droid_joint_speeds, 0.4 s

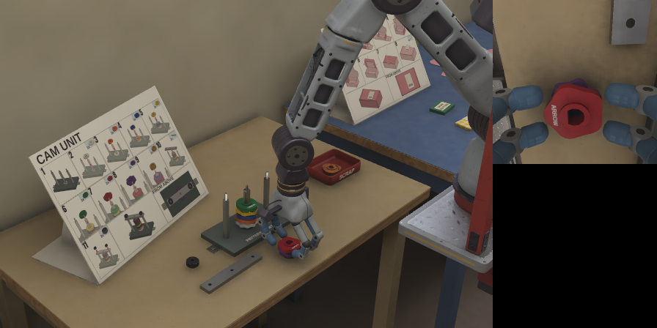R joints -55 37 121 0 22 53, 555 376 800, 0 -1 -100, 100 3 -1, 48, tips 18 -32 131, 18 32 131, -18 32 131, -18 -32 131. Torso joints 394. Base. Camera -291 1374 1746, 61 -62 -49, -71 -70 1

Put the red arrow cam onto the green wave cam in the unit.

[0.00, 0.00, 0.00, 0.00, 0.00, 0.00, 0.82, 0.001, 0.032, 0.000, 0.000, -0.035, 0.000, 0.000, -0.034, 0.000, 0.000, 0.032, -0.001, 0.000, 0.000, 0.000, 0.000]
